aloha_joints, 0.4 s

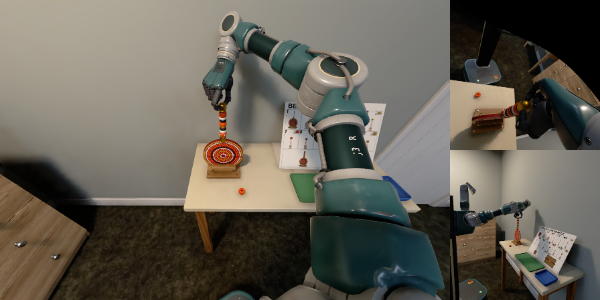R joints -65 144 73 50 143 -113 -102, 560 -229 315, 0 0 -100, -58 81 0, 11, tips 19 29 106, 18 65 108, 6 45 63, -10 43 56, -22 41 51. Torso joints 526. Base. Head -25 42. Camera 128 -39 554, 67 -31 -67, -42 -91 0
[-1.130, 2.510, 1.269, 0.873, 2.504, -1.970, -1.784, 0.11, 0.019, 0.029, 0.106, 0.018, 0.065, 0.108, 0.006, 0.045, 0.063, -0.010, 0.043, 0.056, -0.022, 0.041, 0.051, 0.526, 0.000, 0.000, 0.000, -0.437, 0.732]

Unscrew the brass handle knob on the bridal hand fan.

[-0.963, 2.249, 1.159, 1.286, 2.448, -1.413, -1.034, 0.17, 0.019, 0.026, 0.106, 0.018, 0.068, 0.108, 0.006, 0.045, 0.064, -0.011, 0.043, 0.055, -0.021, 0.041, 0.051, 0.526, 0.000, 0.000, 0.000, -0.435, 0.733]
